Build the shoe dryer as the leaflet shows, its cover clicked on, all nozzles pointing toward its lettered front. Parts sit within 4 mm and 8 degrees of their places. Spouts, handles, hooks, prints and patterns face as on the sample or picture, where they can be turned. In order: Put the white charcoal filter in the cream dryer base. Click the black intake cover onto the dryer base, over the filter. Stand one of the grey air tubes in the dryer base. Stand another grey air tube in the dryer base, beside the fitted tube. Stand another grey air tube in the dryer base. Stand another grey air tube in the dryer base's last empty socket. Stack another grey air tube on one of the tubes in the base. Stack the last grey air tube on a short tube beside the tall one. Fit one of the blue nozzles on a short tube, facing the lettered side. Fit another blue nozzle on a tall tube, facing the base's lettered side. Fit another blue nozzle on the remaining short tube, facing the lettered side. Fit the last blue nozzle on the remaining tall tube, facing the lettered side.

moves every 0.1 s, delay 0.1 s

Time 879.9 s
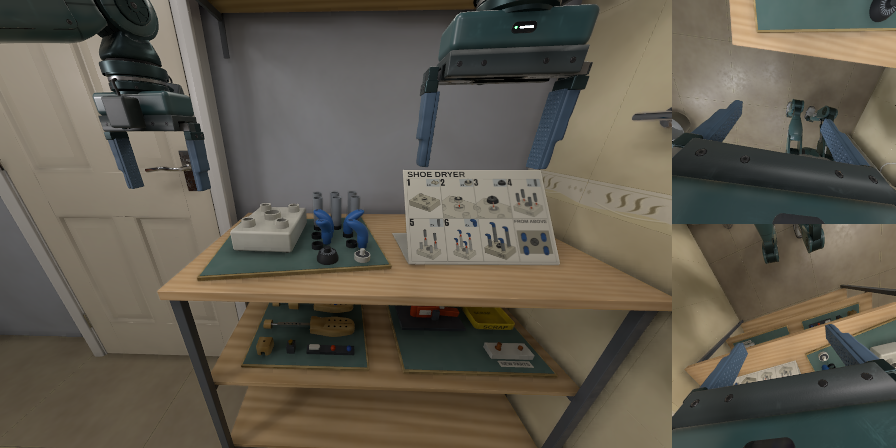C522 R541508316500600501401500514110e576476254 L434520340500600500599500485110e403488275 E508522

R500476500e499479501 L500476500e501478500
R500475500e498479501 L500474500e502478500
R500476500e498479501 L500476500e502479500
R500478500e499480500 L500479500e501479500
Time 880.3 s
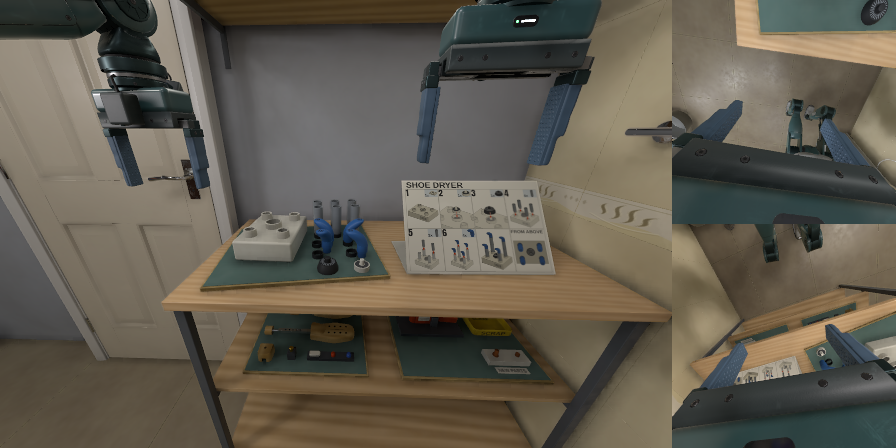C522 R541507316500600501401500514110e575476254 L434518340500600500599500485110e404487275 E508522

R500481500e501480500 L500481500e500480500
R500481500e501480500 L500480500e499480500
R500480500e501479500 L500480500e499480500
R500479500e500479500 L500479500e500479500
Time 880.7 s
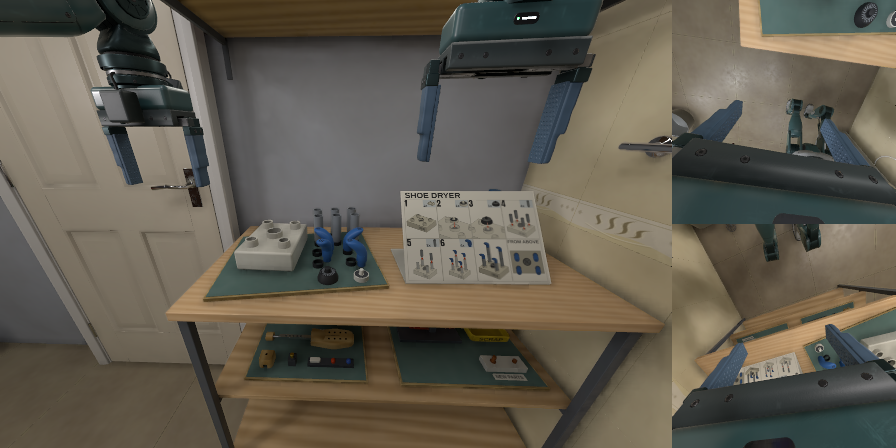C522 R541507316500600501401500514110e575476254 L434518340500600500599500485110e404487275 E508522

R500480500e500479500 L500480500e500479500
R500479500e500479500 L500480500e500479500
R500479500e500479500 L500479500e500479500
R500480500e500479500 L500480500e500479500
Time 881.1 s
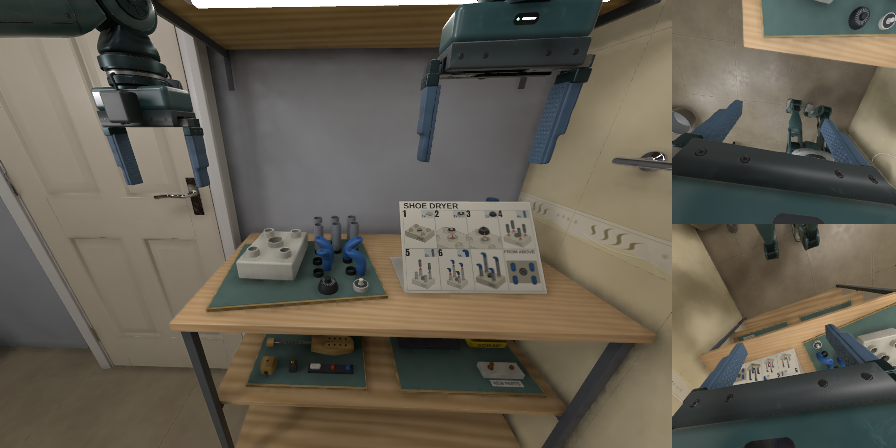C522 R541507316500600501401500515110e575476254 L434518340500600500599500485110e404487275 E508522

R500480500e500479500 L500480500e500480500
R500480500e500479500 L500480500e500480500
R500479500e500479500 L500479500e500479500
R500479500e500479500 L500479500e500479500
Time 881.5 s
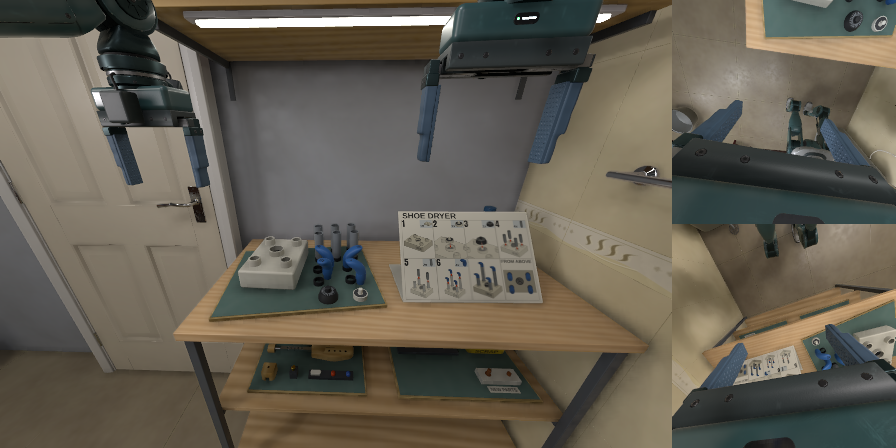C522 R541507316500600501401500515110e575476254 L434518340500600500599500485110e404487275 E508522

R500479500e500479500 L500479500e500479500
R500479500e500479500 L500479500e500479500
R500480500e500479500 L500480500e500479500
R500482500e501479500 L500482500e499480500
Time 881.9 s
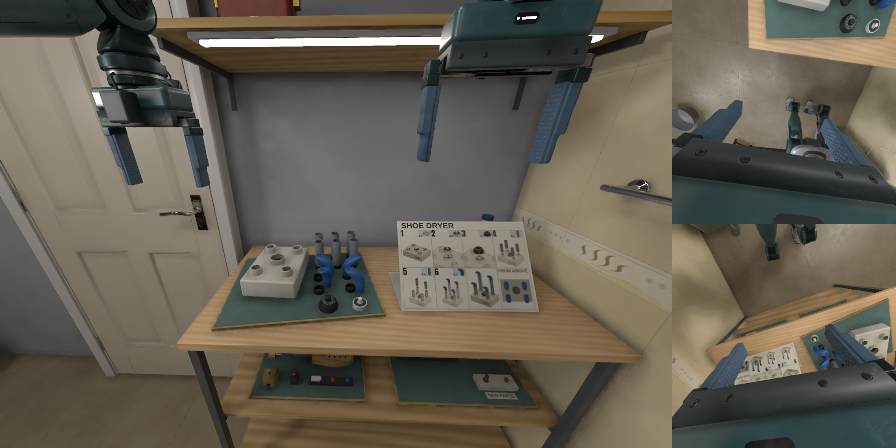C522 R541507316500600501401500515110e575476254 L434518340500600500599500485110e404487275 E508522

R500486500e503480499 L500486500e497482500
R500492500e502487499 L500492500e497488500
hold
hold
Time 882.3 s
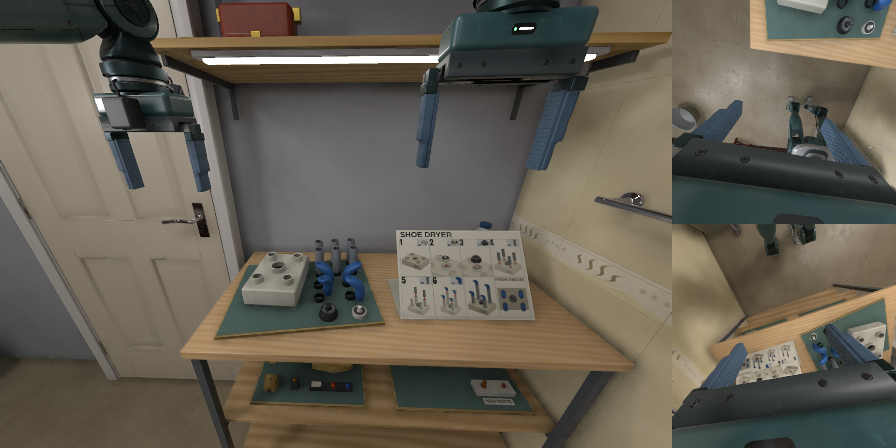C522 R541509316500600501401500514110e576477254 L434520340500600500599500485110e403489275 E508522

hold
hold
R500499500
R499500501
R497502502500500502500
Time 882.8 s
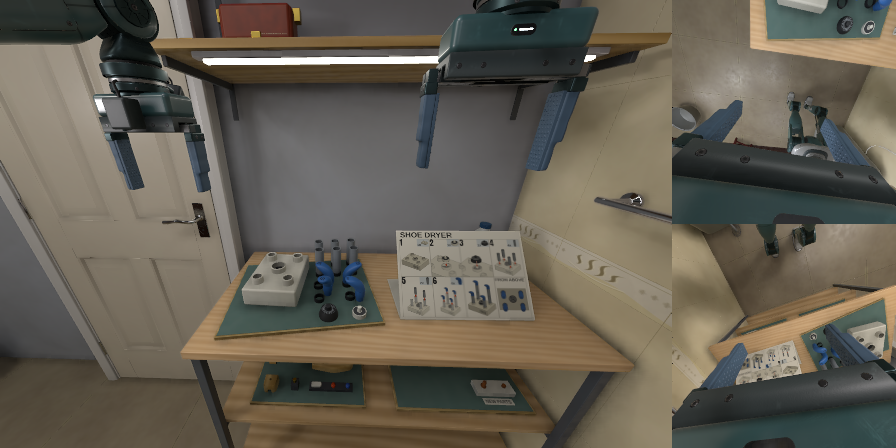C522 R540509316500600501401500514110e576477254 L434520340500600500599500485110e403489275 E508522

R494505504500499505500
R490508506500498509500
R485510508501498512500
R481512510501498515500
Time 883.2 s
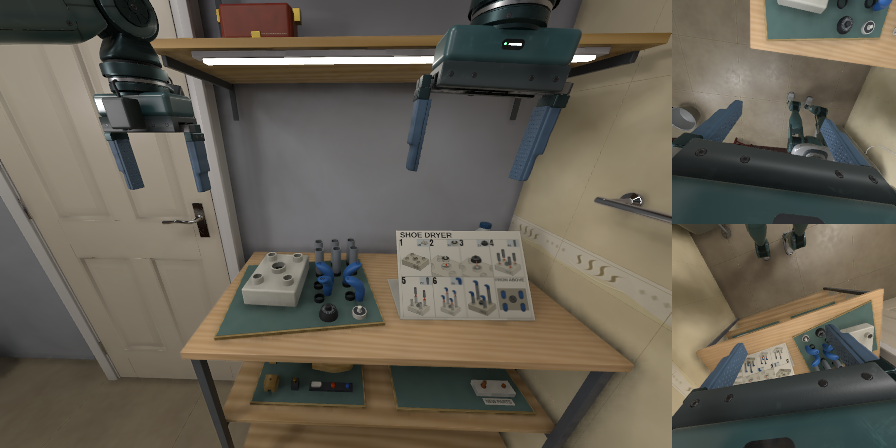C522 R536512318488599501401488512110e579479256 L434520340500600500599500485110e403489275 E508522

R477512511501498518500
R473512512500500522500
R470509512500501525500
R469506513499502527500e519516511
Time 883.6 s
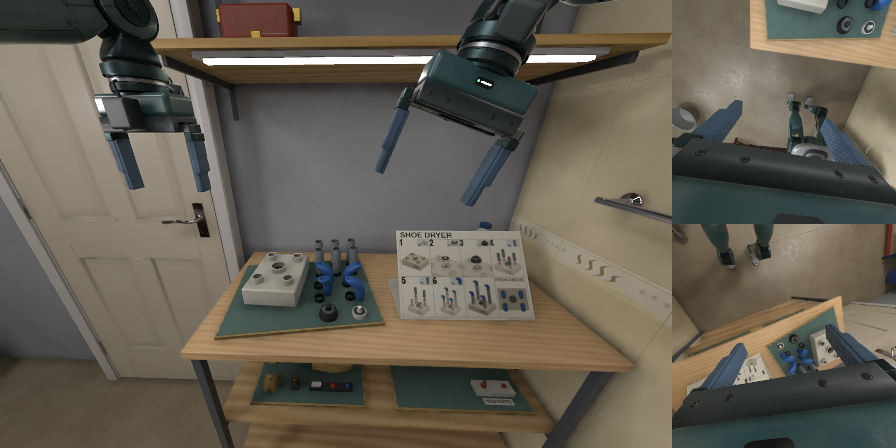C522 R525517324459591502410459511110e587485261 L434520340500600500599500485110e403489275 E508522

R469501513499504529500
R470495514498507532500
R475490516496510534500
R482485520494513534500
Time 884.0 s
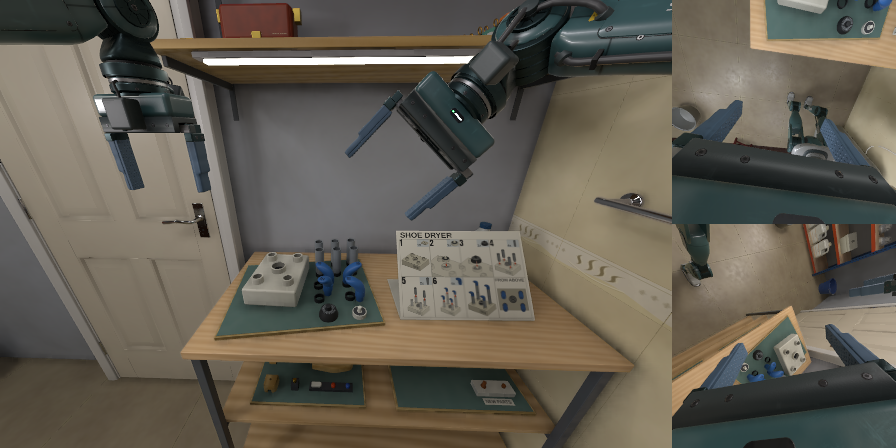C522 R513516330423564506438424520110e596495266 L434520340500600500599500485110e403489275 E508522

R489481523493516535500
R498480527491519535500
R510481531489521534500
R521484534487523533500
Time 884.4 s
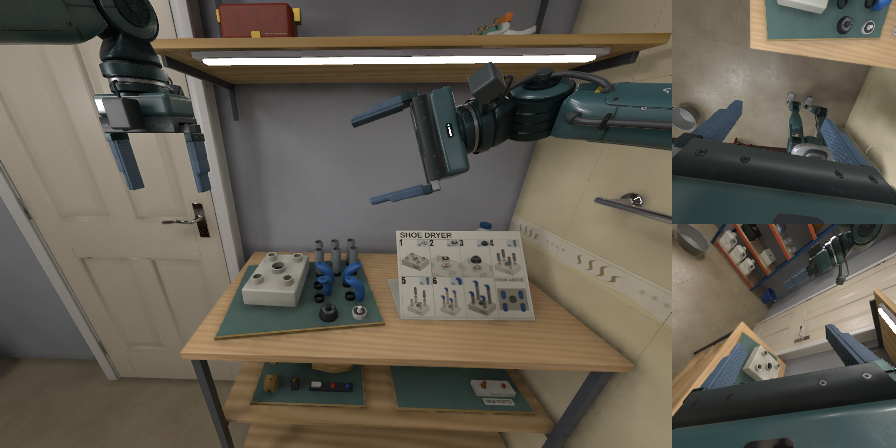C522 R512508341405520525491409540110e607508268 L434520340500600500599500485110e403489275 E508522

R532490537485525532500
R542498538483527530500
R550508537481528527500
R555518534480528525500
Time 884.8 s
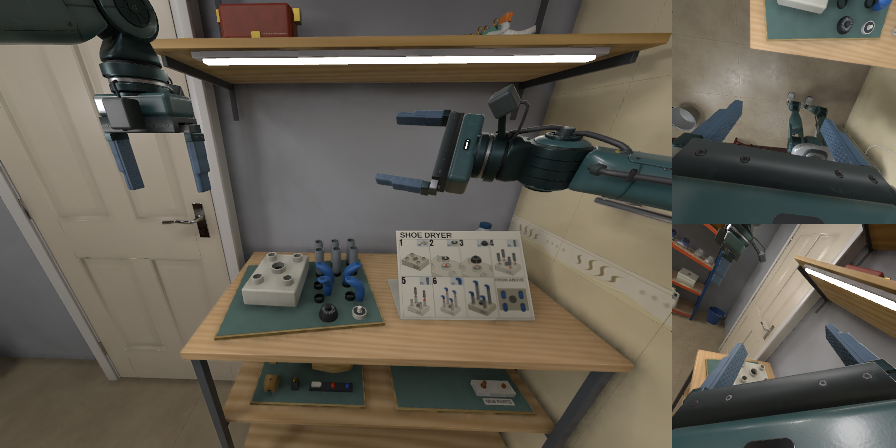C522 R529507356420490559547429552110e617523265 L434520340500600500599500485110e403489275 E508522

R559527529479528522500
R561537523478527519500e517525482
R561543516477526517500e515525482
R558549508477525514500e513523482
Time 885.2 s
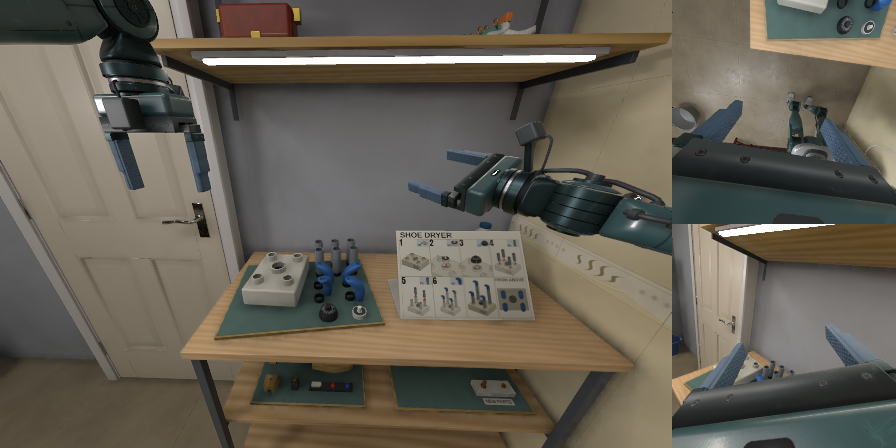C522 R555521366453494588583465543110e625534258 L434520340500600500599500485110e403489275 E508522

R555552500477524512500e512519480
R551553493478522510500e511517479
R545551487479520508500e508515482
R540548483480518506500e506512484
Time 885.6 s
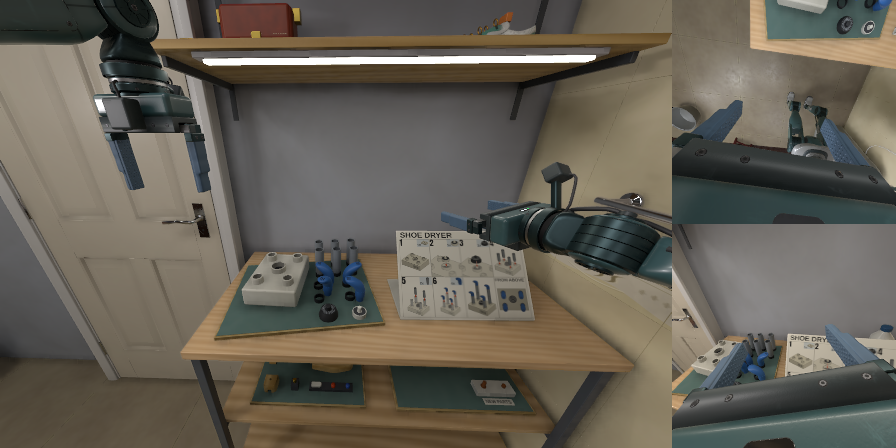C522 R576543363483519597598490519110e629542249 L434520340500600500599500485110e403489275 E508522

R535545480481516504500e505510485
R529539479484514503500e505507485
R524534479486512503500e504506487
R519527481488510502500e503504490
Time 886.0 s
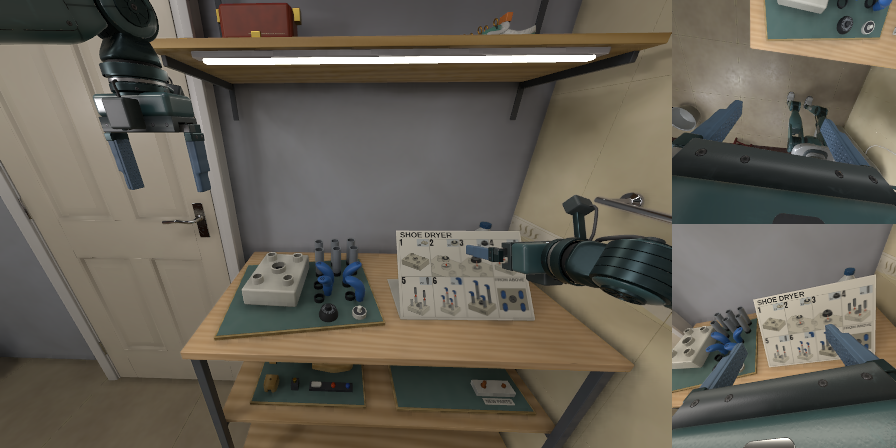C522 R589560354501541591600499499110e631545243 L434520340500600500599500485110e403489275 E508522

R515521484490508501500e502502493
R510515488493505501500e501501494
R507509493495503501500e501501496
R503505497e500501499
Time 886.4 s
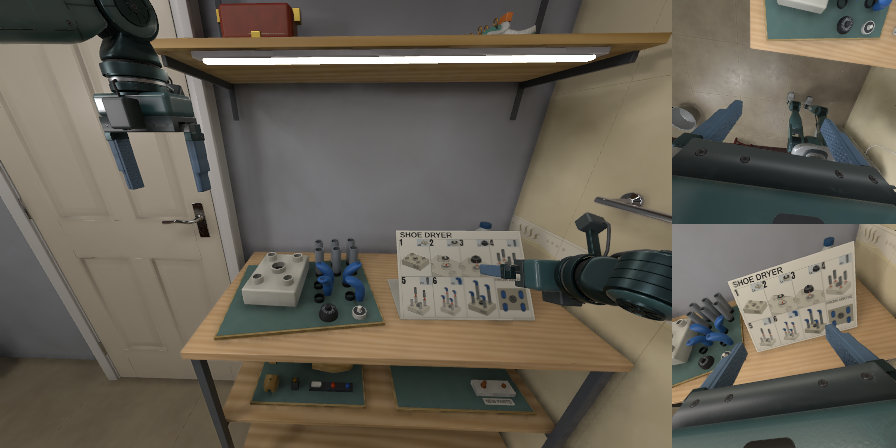C522 R594567348508551586600500491110e632546240 L434520340500600500599500485110e403489275 E508522

Re500500500
R500500500
hold
hold
B503501505
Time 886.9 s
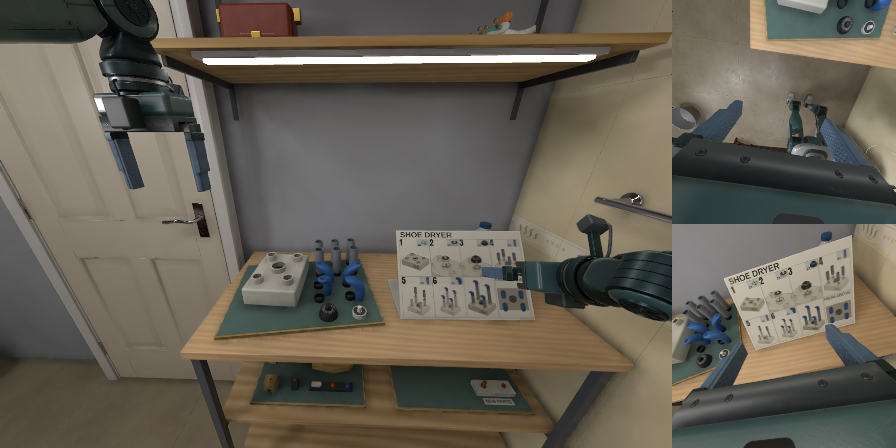C522 R594567348508552585600500491110e632546240 L434520340500600500599500485110e403489275 E508522

B509505515
B518509529
B526514543
B533518554
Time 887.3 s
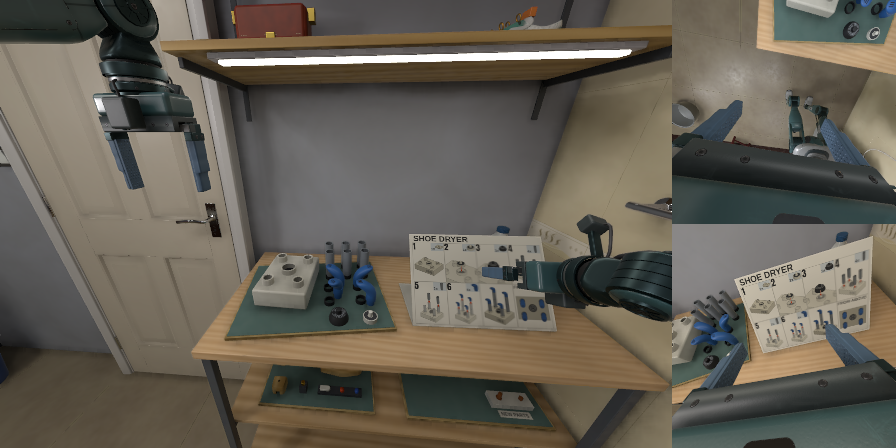C522 R594567348508551585600500491110e632546240 L434520340500600500599500485110e403489276 E508522

B538522563
B542524570
B545526575
B545526576
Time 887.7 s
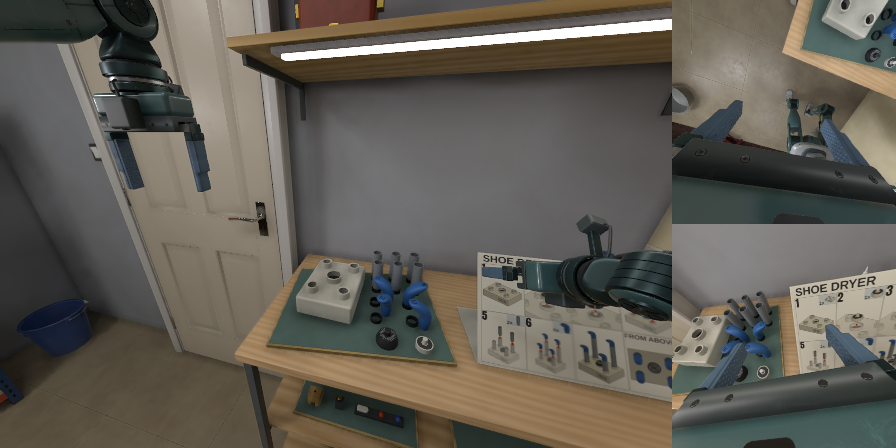C522 R594567348508552585600500491110e632546240 L434520340500600500599500485110e403489275 E508522

B544525574
B542524570
B537521562
B531518553
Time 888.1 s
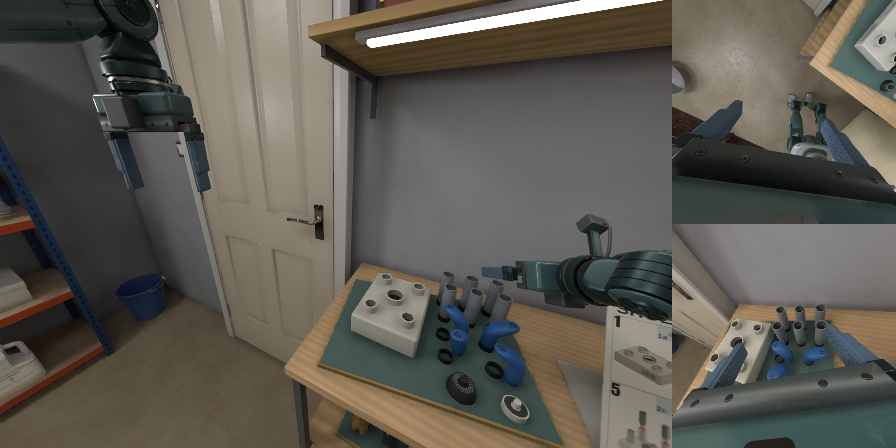C522 R594568348508552585600500491110e632546239 L434520340500600500599500485110e403489275 E508522

B525513542
B518509529
B509504515
hold
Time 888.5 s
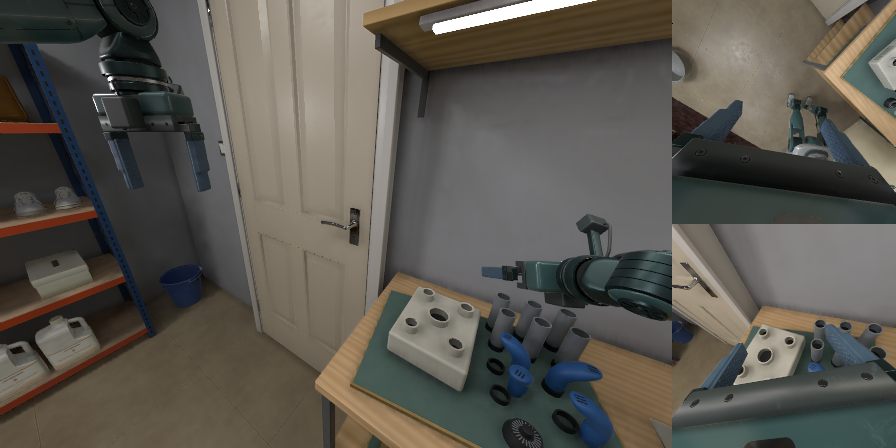C522 R595568348508552585600500490110e632546239 L434520340500600500599500485110e403489275 E508522

hold
hold
hold
hold
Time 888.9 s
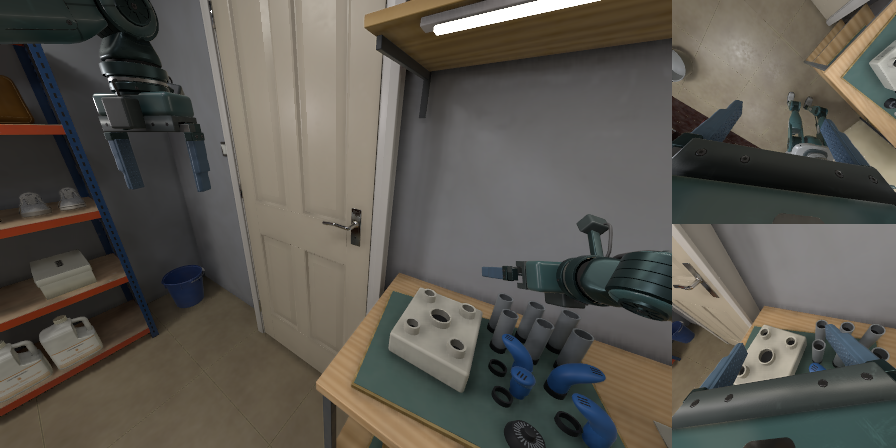C522 R594567348508552585600500491110e632546240 L434520340500600500599500485110e403489275 E508522

hold
hold
hold
hold
E491503
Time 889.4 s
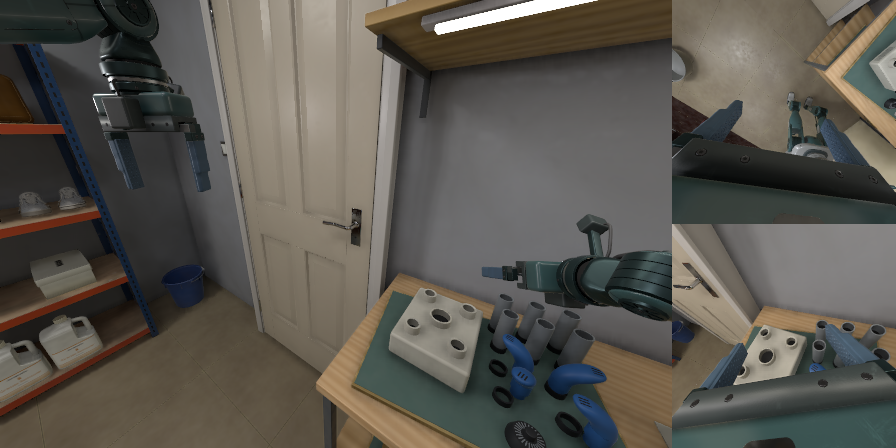C522 R594567348508552585600500491110e632546240 L434520340500600500599500485110e403489275 E508522

E467509
E433518
E400527
E378533
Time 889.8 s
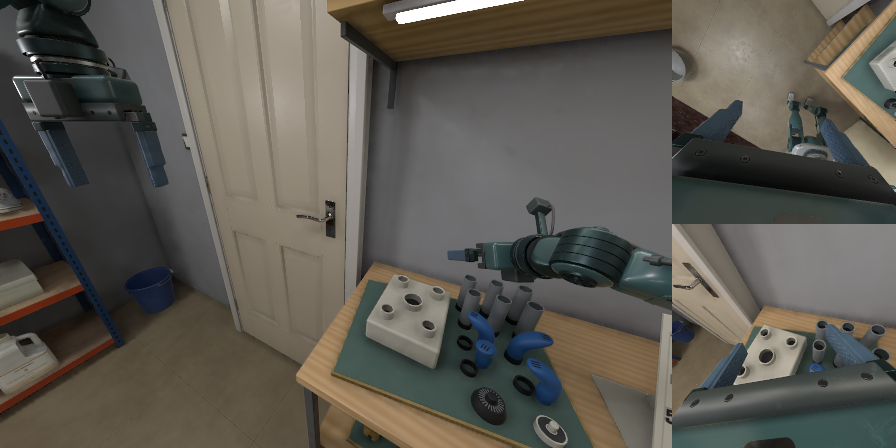C526 R566566367489552585599500513110e626545269 L411519323500600500600500507110e395487253 E495526

E370535
E379532
E403526
E438517
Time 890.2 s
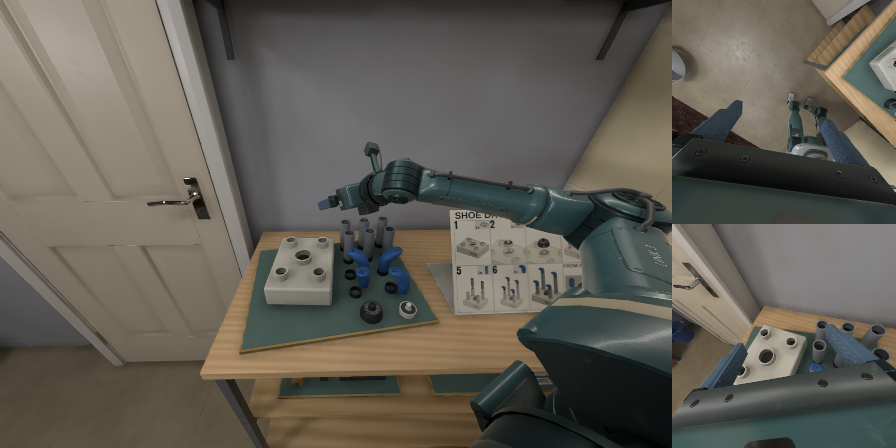C534 R488563383448552568580500560110e588542328 L375515268500600500583500556110e396484200 E465534

hold
hold
hold
hold
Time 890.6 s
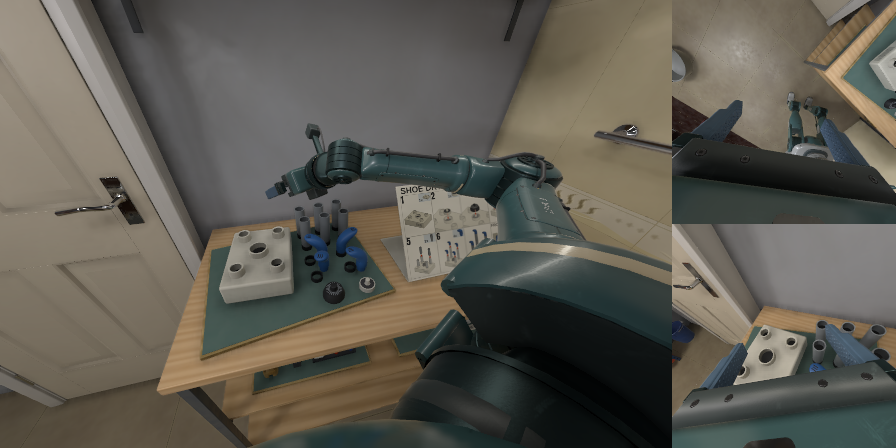C536 R471562381441552562573500569110e577541338 L372515255500600500576500565110e400484189 E459536

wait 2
R511509496498501498460
R522518492495502496460
R532527488491503493460
R537531486488503491500
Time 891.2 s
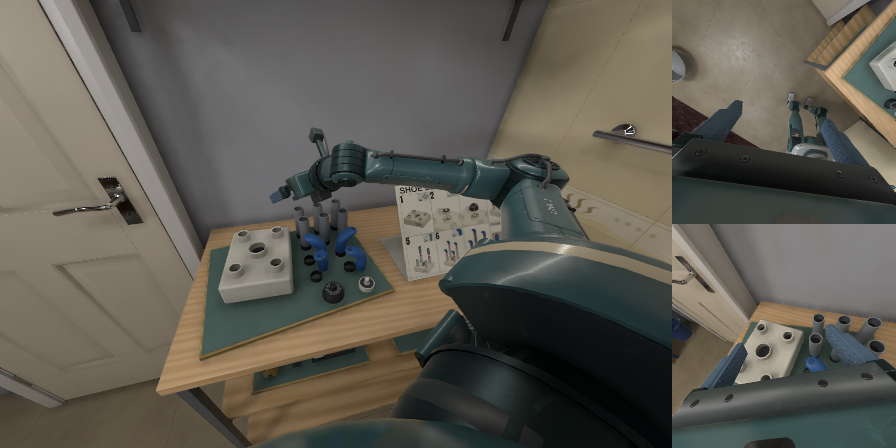C536 R477567379444557561574501567110e582542334 L372515255500600500576500565110e400484189 E459536

R538532485486504490500
R535530485486504489460
R533528486486504489460
R531527486486504489460
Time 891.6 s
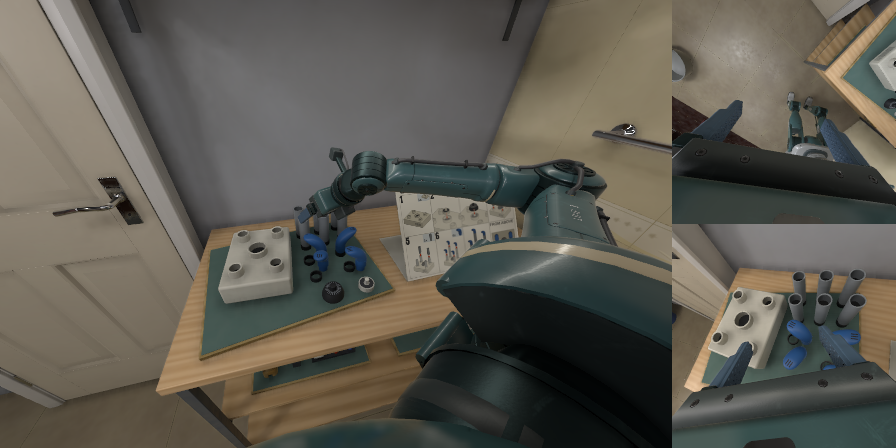C536 R492581372457575550578503563084e590542329 L372515255500600500576500565110e400484189 E459536

R531526486486504489460
R531525486486504489460
R532525486486504489468
R533526486486504489500
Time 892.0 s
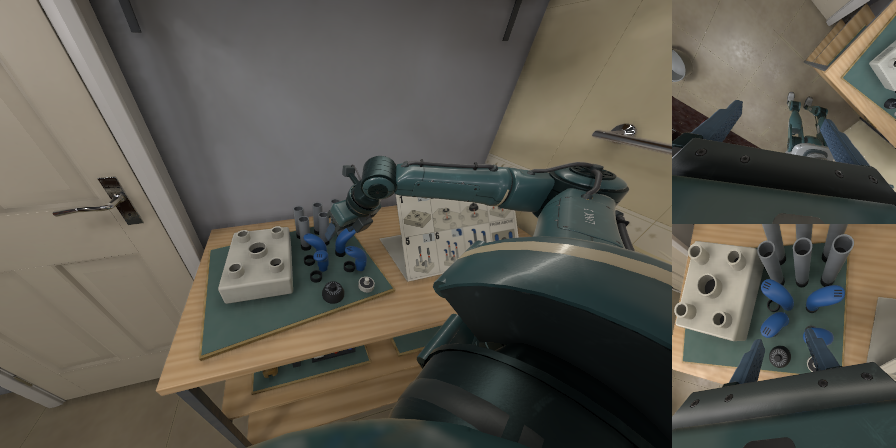C536 R506592366473590535582503557048e593542326 L372515255500600500576500565110e400484189 E459536

R533529486486504489500
R532532486487504489500
R527537488488504490500
R521540492489504491500
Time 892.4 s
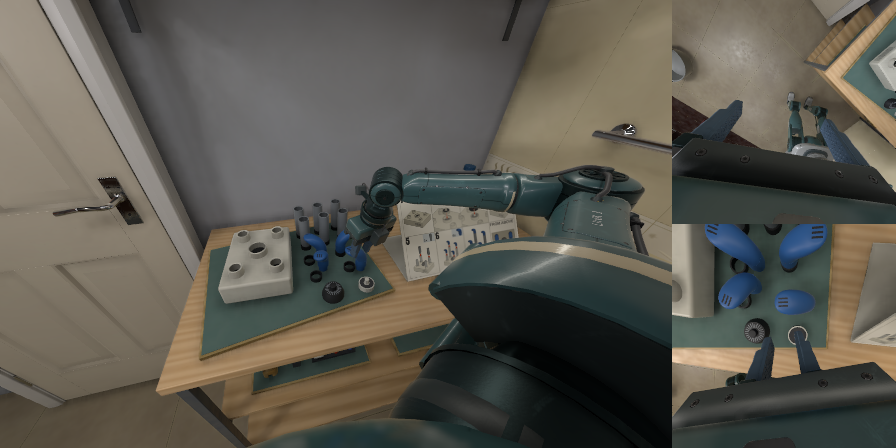C536 R519605360489598517586501552030e595542324 L372515255500600500576500565110e400484189 E459536

R511535496493502494500
R504526499496501497500
R500513500
hold
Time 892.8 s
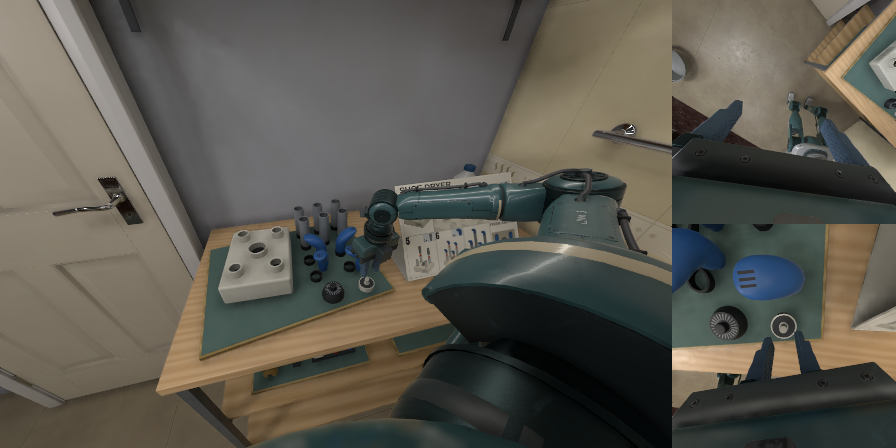C536 R524618358496600508587499549030e592544326 L372515255500600500576500565110e400484189 E459536

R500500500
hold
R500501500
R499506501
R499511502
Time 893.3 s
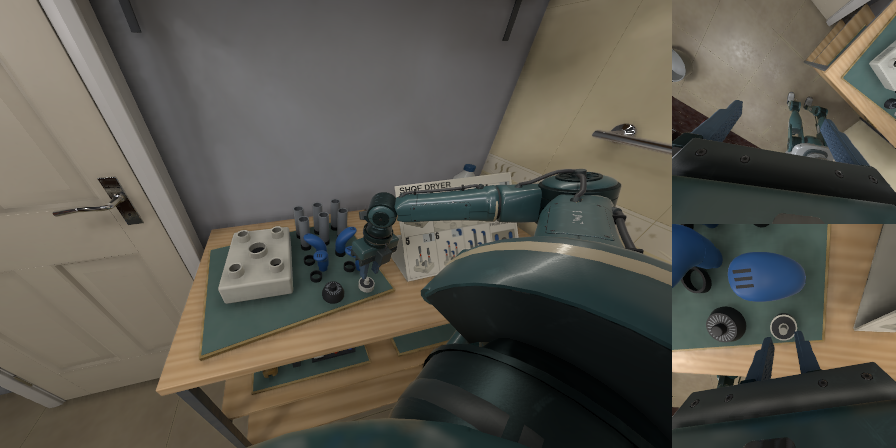C536 R524619358496600508587499549030e592544327 L372515255500600500576500565110e400484189 E459536

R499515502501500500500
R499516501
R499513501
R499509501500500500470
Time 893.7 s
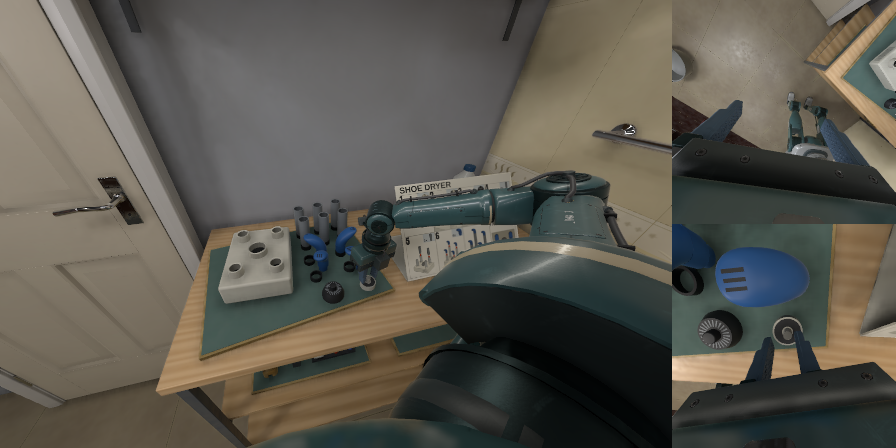C536 R523625359496600509587499549030e590545328 L372515255500600500576500565110e400484189 E459536

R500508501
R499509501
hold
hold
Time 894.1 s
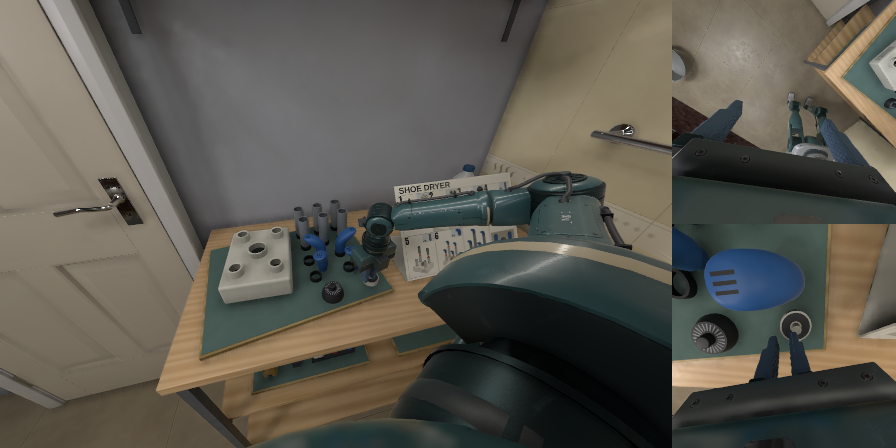C535 R524625360498599511588497548006e590545328 L372515255500600500576500565110e399484189 E459536

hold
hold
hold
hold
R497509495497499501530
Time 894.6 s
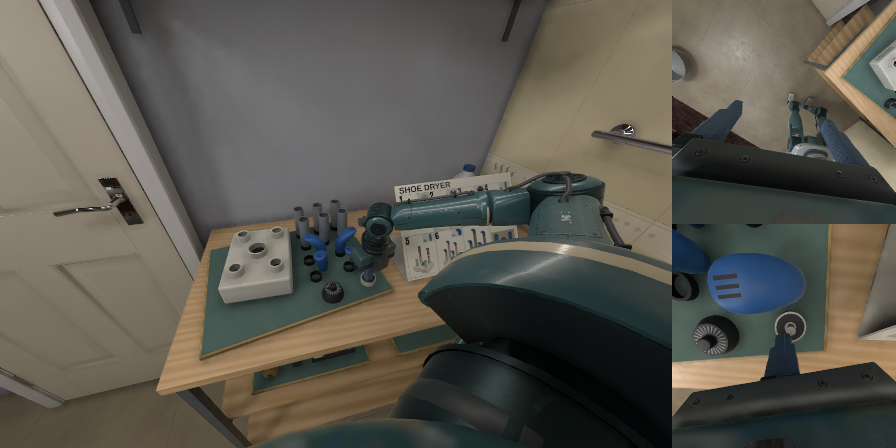C535 R524625361497599511587497548000e590545328 L372515255500600500576500565110e399484189 E459536

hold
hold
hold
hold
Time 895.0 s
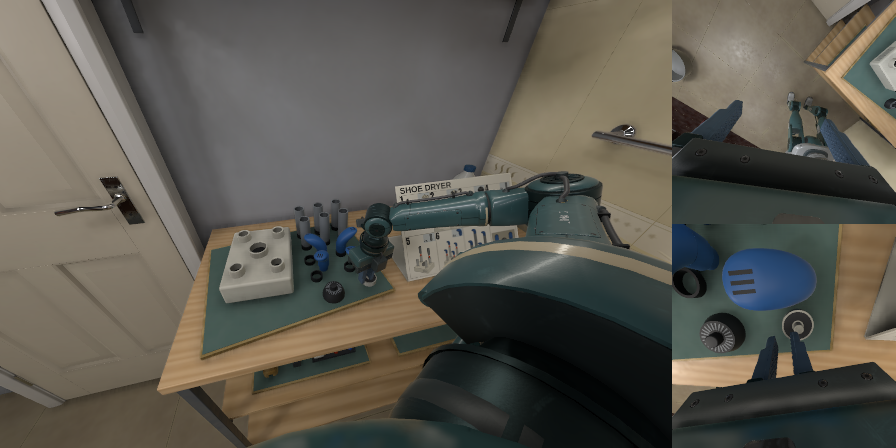C535 R522625360496599510587498549028e590545329 L372515255500600500576500565110e400484189 E459536

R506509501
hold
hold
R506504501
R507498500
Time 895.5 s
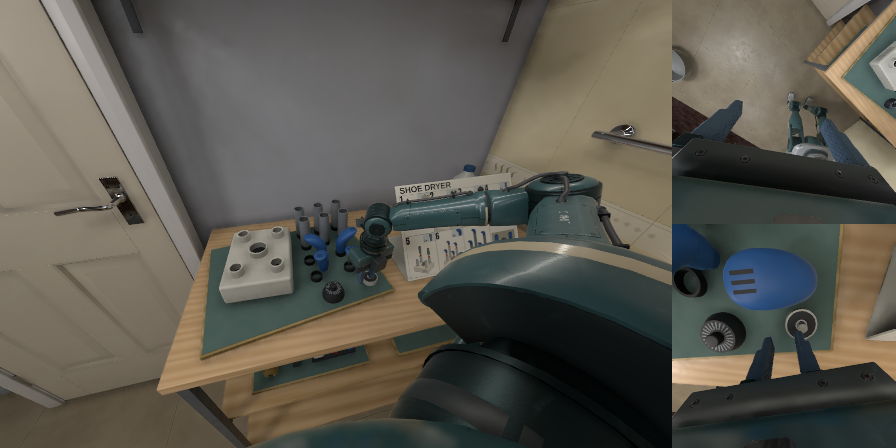C535 R522625359496599510587499550029e590545329 L372515255500600500576500565110e400484189 E459536

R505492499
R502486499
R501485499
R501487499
